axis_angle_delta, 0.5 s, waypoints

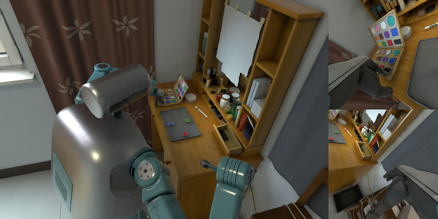R 332 -436 226, 0 0 -100, 100 0 0, 96, tips 15 -12 123, 21 106 124, 4 106 125. L 570 270 32, 0 0 -100, -85 -53 0, 22, tips 14 -21 124, 15 -73 126, 6 -43 74. Base. Camera -105 -576 877, 50 58 -64, 76 -65 0

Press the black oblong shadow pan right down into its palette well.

right position: 0.0 0.0 0.0
left position: 0.5 -0.3 -0.2; gripper: 2.2; thumb: 0.0 0.0 0.0; index: 0.0 0.0 0.0; middle: 0.0 0.0 -0.1
base: 0.0 0.0 0.0
